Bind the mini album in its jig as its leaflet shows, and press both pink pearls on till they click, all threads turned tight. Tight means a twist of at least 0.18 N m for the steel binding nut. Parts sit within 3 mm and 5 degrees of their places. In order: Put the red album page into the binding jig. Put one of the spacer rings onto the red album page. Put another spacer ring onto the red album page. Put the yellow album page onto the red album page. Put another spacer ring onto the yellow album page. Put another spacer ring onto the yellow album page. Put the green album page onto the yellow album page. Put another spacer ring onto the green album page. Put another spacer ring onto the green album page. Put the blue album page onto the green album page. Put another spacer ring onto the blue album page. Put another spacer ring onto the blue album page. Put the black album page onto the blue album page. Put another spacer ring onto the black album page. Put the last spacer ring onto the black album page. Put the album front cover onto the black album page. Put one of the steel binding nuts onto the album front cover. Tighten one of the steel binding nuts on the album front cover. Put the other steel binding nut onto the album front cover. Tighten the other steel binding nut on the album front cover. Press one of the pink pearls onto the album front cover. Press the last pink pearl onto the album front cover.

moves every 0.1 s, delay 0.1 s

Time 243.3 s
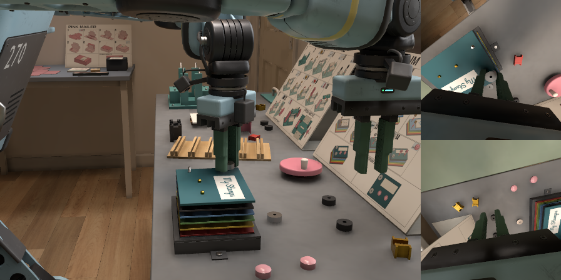C515 R555552402500600500401500489019e489489361 L506565440500600500569500572024e481495511

L500500500501555500500
L500499500500555500500
L500499500500555500500
L500499500501555500500
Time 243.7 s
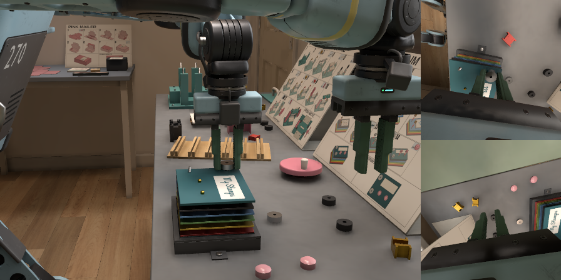C515 R555552402500600500401500489019e489489361 L506565440501600499600499498023e481495511

L500499500501555500500
L500500500500555500500
L500500500500556500500e500496500
L500499500500556499500
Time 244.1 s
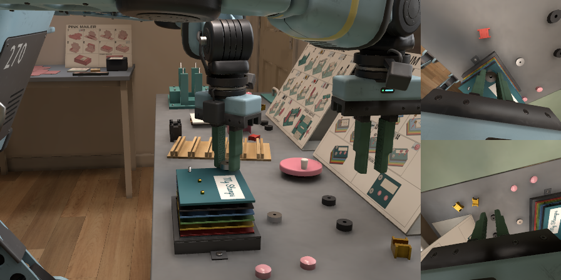C515 R555552402500600500401500489019e489489361 L506566440500600499565499424023e481495512

L500499500501555499500
L500499500501555499500
L500500500500555500500
L500500500500555500500
